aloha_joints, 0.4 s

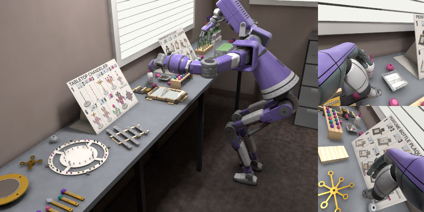R joints 148 74 -84 116 107 -74 1, 471 -231 203, 0 0 -100, 71 70 0, 35, tips 15 22 125, 23 71 125, 6 72 126, -10 40 66. L joints 125 75 -85 79 135 -52 -9, 593 344 132, 1 -66 -75, -98 15 -14, 61, tips 15 -11 125, 21 -87 126, 4 -88 125, -12 -86 122. Torso joints 255. Base. Camera -319 2047 827, 43 -79 -45, -89 -46 -3
[2.181, 1.317, -1.492, 1.381, 2.361, -0.913, -0.157, 0.64, 0.015, -0.011, 0.125, 0.021, -0.087, 0.126, 0.004, -0.088, 0.125, -0.012, -0.086, 0.122, 2.578, 1.291, -1.457, 2.020, 1.872, -1.295, 0.012, 0.36, 0.015, 0.022, 0.125, 0.023, 0.071, 0.125, 0.006, 0.072, 0.126, -0.010, 0.040, 0.066, 0.255, 0.000, 0.000, 0.000]

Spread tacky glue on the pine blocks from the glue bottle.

[1.959, 1.184, -1.400, 1.127, 2.632, -0.754, -0.086, 0.64, 0.015, -0.009, 0.125, 0.021, -0.086, 0.126, 0.004, -0.086, 0.125, -0.012, -0.086, 0.122, 2.583, 1.290, -1.454, 2.018, 1.875, -1.301, 0.013, 0.36, 0.015, 0.021, 0.125, 0.023, 0.070, 0.125, 0.006, 0.072, 0.126, -0.010, 0.040, 0.066, 0.253, 0.000, 0.000, 0.000]
